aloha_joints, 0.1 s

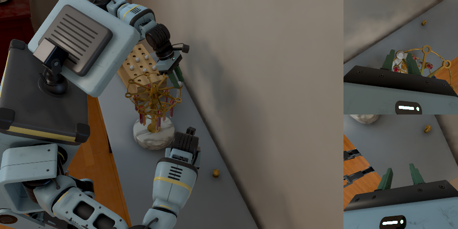R joints 116 49 -80 112 96 -84 -11, 479 -174 221, 6 25 -97, 97 -26 0, 45. L joints -39 129 76 112 95 -64 24, 540 187 287, 37 -29 -88, -61 -80 0, 33. Torso joints 404. Base. Camera 282 -807 1220, 16 65 -74, 98 -18 5
[-0.679, 2.247, 1.331, 1.951, 1.657, -1.109, 0.419, 0.30, 2.017, 0.856, -1.400, 1.963, 1.673, -1.465, -0.199, 0.41, 0.404, 0.000, 0.000, 0.000]

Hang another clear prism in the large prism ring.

[-0.657, 2.243, 1.338, 1.946, 1.681, -1.128, 0.408, 0.33, 2.017, 0.857, -1.400, 1.965, 1.673, -1.465, -0.199, 0.41, 0.404, 0.000, 0.000, 0.000]
